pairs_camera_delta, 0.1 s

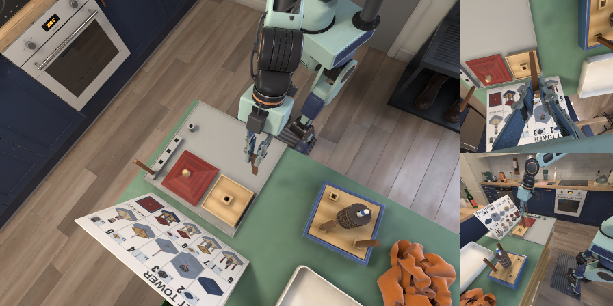R 61 9 638, -8 65 76, 86 42 -27, 12. Base. Camera 879, -13 -36 -93

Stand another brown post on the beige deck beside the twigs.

position x=+51 y=+11 z=-9 rotation rx=-0.2 ry=+0.3 rz=-0.6 grip=-12
